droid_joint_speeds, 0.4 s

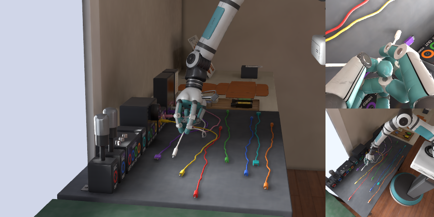R joints -20 59 93 -114 -27 134, 603 309 72, 10 48 -87, 99 6 15, 15, tips 0 14 125, 12 -5 147, 7 12 147, 15 -11 103, 22 8 80. Torso joints 813. Base. Camera 359 1984 519, 19 -96 -21, -98 -19 0

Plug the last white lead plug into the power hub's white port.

[0.07, 0.09, -0.01, -0.03, 0.02, -0.10, 0.84, 0.000, 0.001, 0.003, 0.000, 0.000, 0.000, 0.000, 0.000, 0.000, 0.000, 0.000, 0.000, 0.000, 0.000, 0.000, 0.000, 0.000, 0.000, 0.000]
